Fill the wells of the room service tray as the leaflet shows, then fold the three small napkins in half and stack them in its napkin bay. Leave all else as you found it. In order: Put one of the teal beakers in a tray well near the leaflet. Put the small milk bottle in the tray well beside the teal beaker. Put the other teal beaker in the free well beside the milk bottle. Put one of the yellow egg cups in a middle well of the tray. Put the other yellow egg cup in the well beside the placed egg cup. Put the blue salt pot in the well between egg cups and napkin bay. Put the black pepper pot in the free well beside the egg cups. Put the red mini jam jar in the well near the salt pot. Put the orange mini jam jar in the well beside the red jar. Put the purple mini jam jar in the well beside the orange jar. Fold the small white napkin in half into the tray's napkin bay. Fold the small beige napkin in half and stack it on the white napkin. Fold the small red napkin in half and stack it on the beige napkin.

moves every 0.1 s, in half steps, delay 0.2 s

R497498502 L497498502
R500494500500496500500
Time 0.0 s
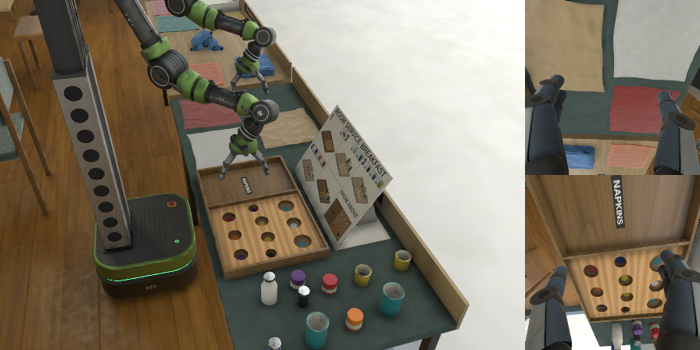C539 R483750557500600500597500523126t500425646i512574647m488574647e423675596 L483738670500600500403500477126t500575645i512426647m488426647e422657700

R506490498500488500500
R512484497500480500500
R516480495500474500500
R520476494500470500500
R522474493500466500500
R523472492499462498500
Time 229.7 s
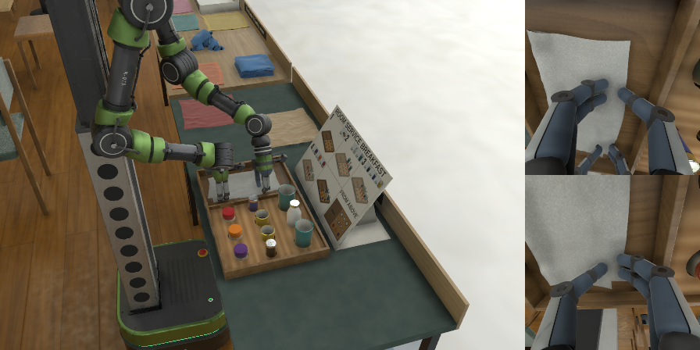C539 R462779564499600503527503404013t500484645i512514646m488514647e396684517 L498778573497599510527510404013t500516646i512486647m488485647e426688626

L498502504
hold
hold
R498492501 L498492501
R497482502t500499500i500502500m500502500 L497480502t500501501i500499500
R496460505 L498460504
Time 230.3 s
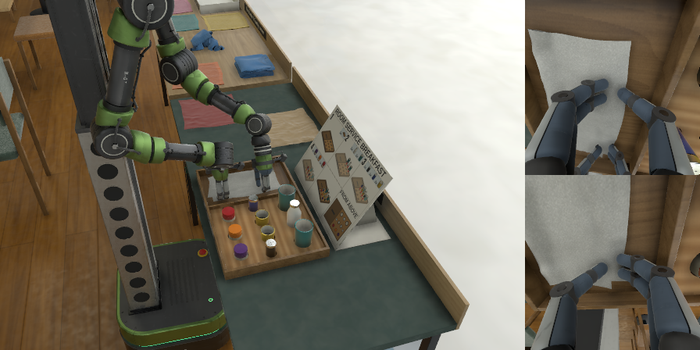C539 R461779565499600503528503404013t500484645i512514646m488514647e396684516 L498779574497599510527510404013t500516645i512486647m488485647e426688626

R497442509t500497500i500503500m500503500 L498440508t500502500i500497500m500498500
R496428527t500498500i500502500m500502500 L499428527t500502500
R499426546t500497500i500503500m500503500 L501426548t500503500i500496500m500496500
R500436565 L503436570497500499500
R500448579497502499500t500497500i500503500m500503500 L507446587t500503500i500496500m500496500
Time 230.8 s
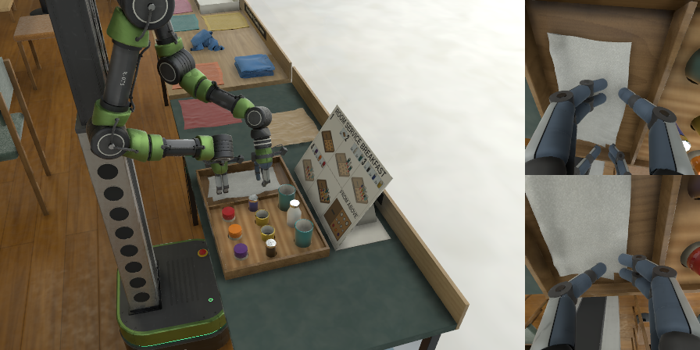C539 R461769567499600503527503404018t500482645i512517647m488517647e395682512 L498769577497599510527510404017t500518645i512483647m488484647e421689629

R501456588 L508456595497500499500
R503460592t500496500i500503500m500503500 L509460600497502499500t500504500i500497500m500497500
R500460591 L509460600497502499500
R501460591t500496500i500504500m500504500 L509460600497502499500t500504500i500497500m500496500
R502460593500502500500i500503500m500503500 L510460599497502499500i500497500m500497500
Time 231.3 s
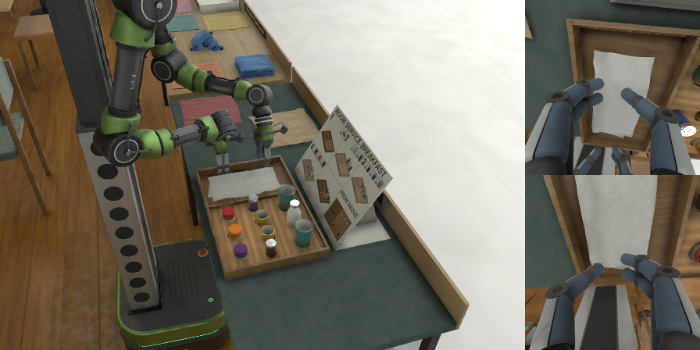C539 R462759583499600502527502404026t500478645i512521647m488521647e407685508 L500759594498600508527508404026t500522646i512479647m488479647e415691635

R503460594t500497500i500504500m500504500 L510460599t500503500i500496500m500496500
R507462597 L515462598497500499500
R511462596499500498500t500497500i500503500m500503500 L518464599497500499500t500503500i500497500m500497500
R517464597 L524466597
R524466597t500497500i500503500m500503500 L529468598499500498500t500503500i500498500m500498500
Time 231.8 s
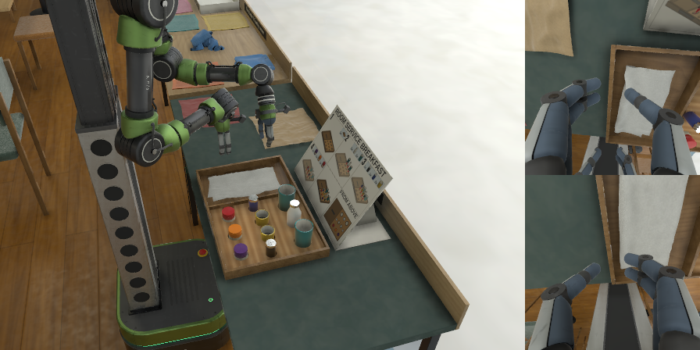C539 R463751604500600501526501403036t500473646i512526647m488526647e419689515 L503750616498600505526505404036t500527646i512474647m488474647e413691637

R530468595i500502500m500502500 L535470597499500498500
R534470595498500501500t500498500i500502500m500502500 L540472593t500502500i500498500m500498500
R540472593 L547474592
R547476592t500498500i500502500m500502500 L550478589498500501500t500501500i500498500m500498500
R552478588t500499500 L556480588t500501500
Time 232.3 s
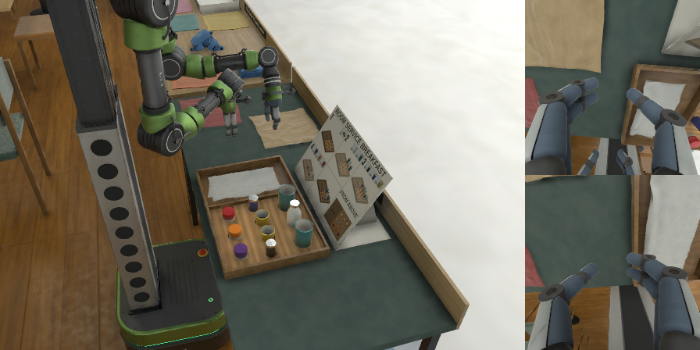C539 R469745621500600500526500403041t500470646i512528647m488528647e431691532 L509745633499600503526503403041t500530646i512472647m488472647e421690640

R555482586t500499500i500502500 L558482584499500498500t500501500i500498500m500498500
R556484580t500499500 L562484582t500501500
R555486576m500501500 L563486580499500498500t500502500
R555486572t500499500i500501500 L566486581m500499500
R555486572t500499500i500501500m500502500 L566486581i500499500m500499500
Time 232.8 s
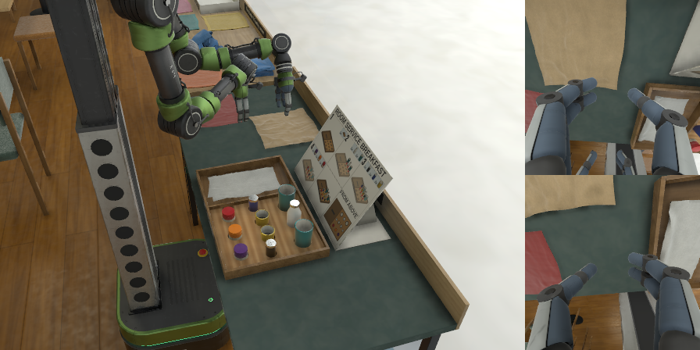C539 R479742639499600499526500403045t500469646i512531647m488530647e441689549 L521742651499600502526502403044t500531646i512470647m488470647e435686646

R555486572t500499500 L566486581m500499500
R555486572t500498500i500501500 L565486579500498500500t500501500i500498500m500498500
R555486572501498497500i500501500 L565484579
R554486570i500502500m500501500 L564484578499498498500t500501500
R548488562i500501500 L555486569t500501500
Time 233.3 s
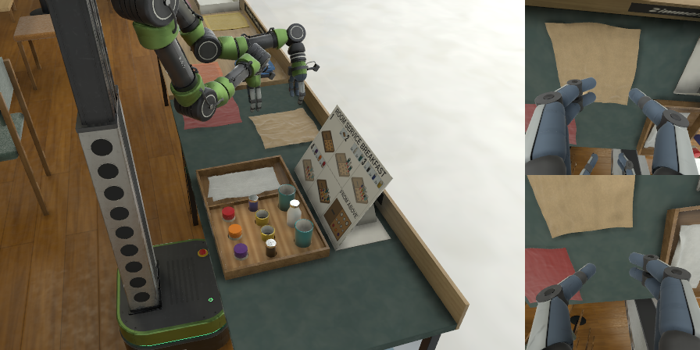C539 R492739655499600499526500403048t500467646i512532647m488532647e451682565 L536739669499600501526501404048t500533646i512468647m488468647e451677655

R540488550 L546488558
R528492534 L532490541
R517492522 L522492526
L511494512
R502496503
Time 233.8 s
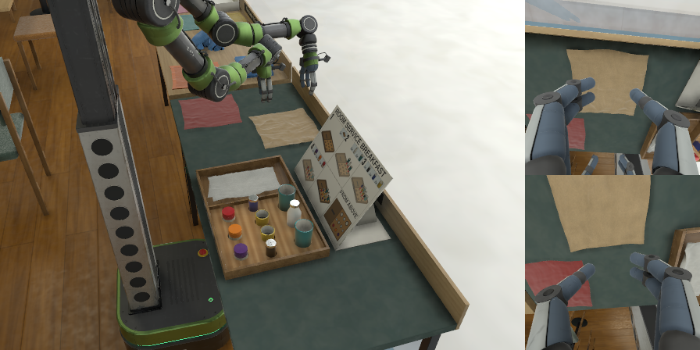C539 R500738665500600499527499404049t500466646i512532647m488532647e458675576 L545738680500600500527500404049t500534646i512468647m488467647e462667663

hold
hold
hold
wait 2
R498498497
R498498494 L498496494
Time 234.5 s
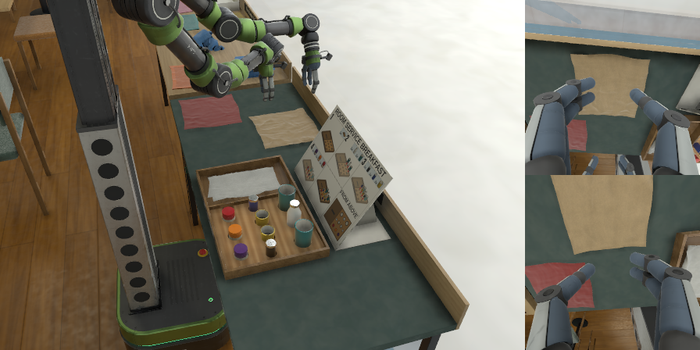C539 R501737667500600500527499404049t500466646i512532647m488532647e459674577 L547737682500600500527500404049t500534646i512468647m488467647e463666664

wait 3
R498498497
hold
L496498498
R498504497e505504504 L496504498e504502502
R498518497e505516504 L496518498e504516502
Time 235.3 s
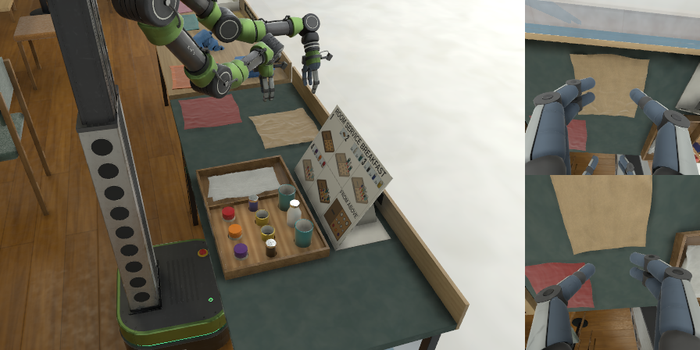C539 R501737666500600500527499404049t500466646i512532647m488532647e459674576 L547737681500600500527500404049t500534646i512468647m488467647e463667664

R498534497e505532504 L498534497e506532501
R499550498e505544504 L498550497e507542503
R499562498e505550504 L499560498e508546504
R499564498e505550504 L499562498e508548504
R499560498e505552504 L499558498e507548503
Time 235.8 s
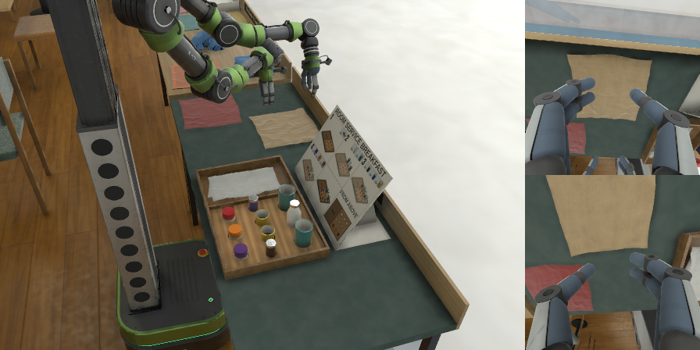C539 R501745666500600499527499404049t500466646i512532647m488532647e459680576 L546745681500600500527500404049t500534646i512468647m488467647e463673664

R498554497500500500500e504552502 L498554497e506550501
R498552497e504552502 L498552497e506550501
R498552497e504552502 L498552497e506550501
R499550498e504552502 L498550497e506550501
R499552498e504552502 L499550498e504550502
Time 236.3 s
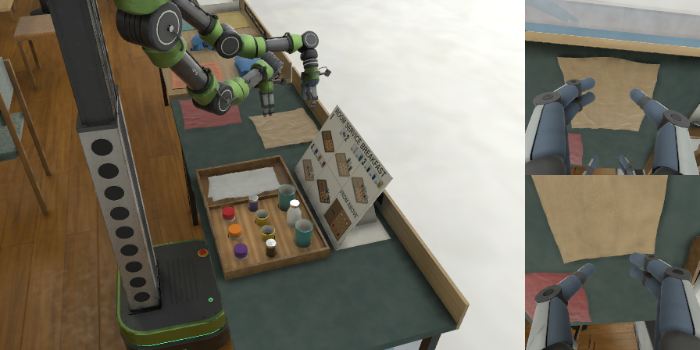C539 R501757666500600499527499404049t500466646i512532647m488532647e459691577 L546757681500600500527500404049t500534646i512468647m488467647e464684664

R499552498e504552502 L498552497e504550502
R498552497e503552501 L498552497e504550502
R498548497e503552501 L498548497e504550502
R498540497e503554501 L498538497e503552501
R499526498e503540501 L499524498e503540501
